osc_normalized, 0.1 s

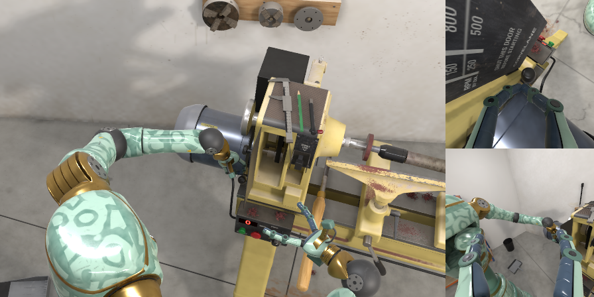R 340 -91 1360, -28 96 -7, 95 26 -18, 83, tips 0 -49 96, 0 49 97. L 455 233 1022, 47 -17 -87, -82 29 -50, 0, tips 0 6 96, 0 -2 96. Camera -32 -456 2226, 32 52 -80, 88 -48 4

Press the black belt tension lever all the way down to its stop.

[0.000, 0.000, 0.000, 0.000, 0.000, 0.000, -1.00, 0.000, 0.000, 0.000, 0.000, 0.000, 0.000, 0.012, -0.003, -0.031, 0.006, -0.001, -0.004, 1.00, 0.000, 0.000, 0.000, 0.000, 0.000, 0.000]
